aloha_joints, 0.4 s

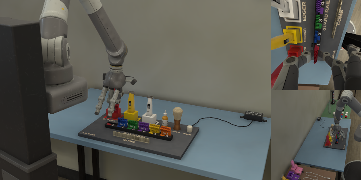R joints -40 38 -43 136 55 37 99, 413 15 128, -2 6 -100, -97 -24 0, 5, tips 0 -16 175, 30 107 171, 0 12 178, -30 113 167. Torso joints 868. Base. Camera -692 -969 732, 74 58 -33, 61 -79 0
[-0.699, 0.660, -0.756, 2.382, 0.956, 0.645, 1.727, 0.03, 0.000, -0.016, 0.175, 0.030, 0.107, 0.171, 0.000, 0.012, 0.178, -0.030, 0.113, 0.167, 0.868, 0.000, 0.000, 0.000]

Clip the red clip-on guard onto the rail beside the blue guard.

[-0.614, 0.763, -0.615, 2.356, 1.173, 0.576, 1.598, 0.00, 0.000, -0.013, 0.174, 0.030, 0.106, 0.171, 0.000, 0.005, 0.175, -0.030, 0.115, 0.166, 0.868, 0.000, 0.000, 0.000]
